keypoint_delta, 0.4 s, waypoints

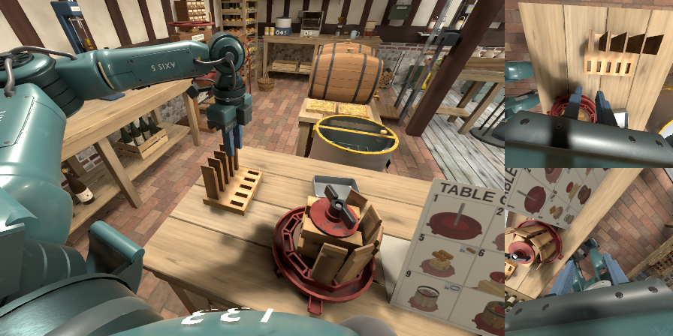R 347 161 31, 0 100 -1, 56 -1 -83, 52. L -46 279 412, 1 100 0, 49 -1 87, 26. Base. Head 29 40. Camera 530, 0 64 76, 100 0 0

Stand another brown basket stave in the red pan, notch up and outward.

R500500500500500500500500500 L420534524493501503505501497 B500500500
